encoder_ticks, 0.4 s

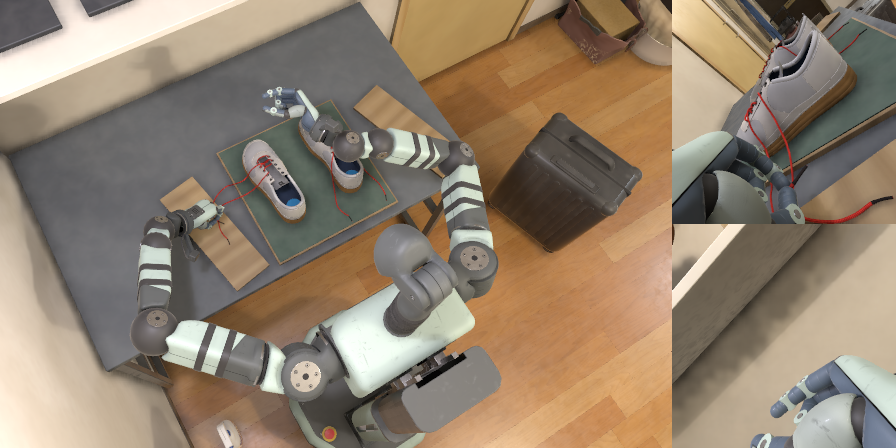R joints 75 35 122 111 14 46 -7, 599 0 1167, 44 89 14, 90 -44 0, 9, tips 12 24 105, 13 54 106, 5 36 63, -8 34 56. L joints 111 49 46 86 15 -39 -99, 539 206 832, -2 -21 -98, -36 91 -19, 0, tips 15 -39 90, 15 -49 91, 6 -38 53, -8 -36 47. Torso joints 639. Base. Camera -30 280 2260, 27 -23 -94, -51 -86 6
2906,2444,3436,3310,2202,2569,1973,9,12,24,105,13,54,106,5,36,63,-8,34,56,3307,2608,2566,3023,2214,1603,923,0,15,-39,90,15,-49,91,6,-38,53,-8,-36,47,639,0,0,2048

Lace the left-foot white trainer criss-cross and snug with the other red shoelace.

2906,2444,3436,3310,2202,2569,1973,9,12,24,105,13,54,106,5,36,62,-8,34,55,3270,2651,2682,2994,2184,1583,1113,0,16,-44,87,16,-44,88,6,-37,53,-8,-35,48,639,0,0,2048
